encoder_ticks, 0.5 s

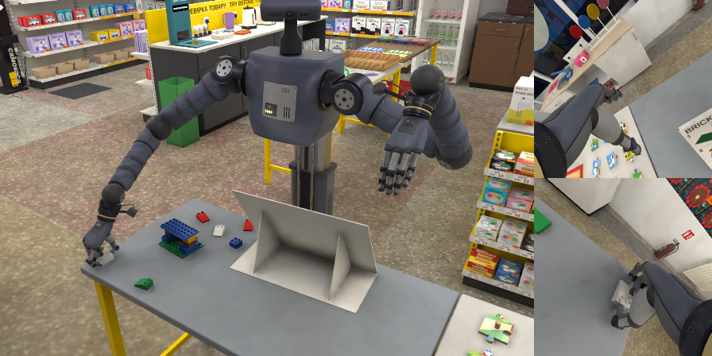R joints 39 45 -61 63 52 -34 20, 600 -376 0, -7 0 -100, 100 4 -7, 27, tips 16 17 107, 16 76 108, 6 44 75, -10 40 66, -21 39 60. L joints -3 67 48 119 78 -103 12, 381 477 443, 0 0 -100, -100 0 0, 96, tips 15 12 123, 21 -106 124, 4 -106 125, -13 -107 122, -28 -104 102. Torso joints 777. Base. Camera 1286 760 907, -73 -51 -45, -56 83 -2
2495,2562,1354,2766,2635,1657,2277,27,16,17,107,16,76,108,6,44,75,-10,40,66,-21,39,60,2016,2815,2595,3406,2932,871,2185,96,15,12,123,21,-106,124,4,-106,125,-13,-107,122,-28,-104,102,777,0,0,2048

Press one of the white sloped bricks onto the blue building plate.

2495,2561,1354,2763,2636,1659,2275,11,17,32,103,18,62,103,6,44,69,-10,40,61,-20,40,55,2016,2816,2594,3405,2932,872,2185,96,15,12,123,21,-106,124,4,-106,125,-13,-107,122,-28,-104,102,777,0,0,2048
